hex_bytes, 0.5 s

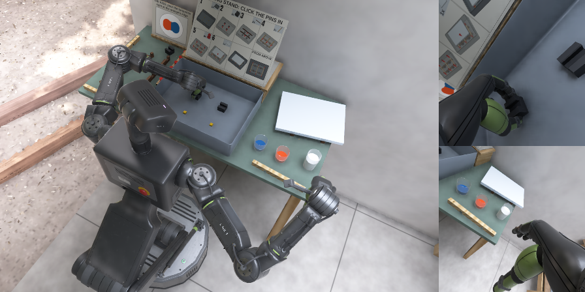R 359 994 457, 0 100 0, 46 0 89, 96, tips 15 -12 123, 21 106 124, 4 106 125, -13 107 122, -28 104 102. L -44 1171 1061, -19 97 12, -47 2 -88, 30, tips 15 -23 124, 24 -68 126, 7 -68 126, -10 -43 56, -22 -42 51. Base. Camera 2002, 5 84 55, 100 -6 0

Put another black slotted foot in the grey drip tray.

80080080080080080000080080080080080080080080080080080080080080080080F7F483F80D7FC7FAD8282776378C7F385F7D780684D7CB800800800800800800800800800
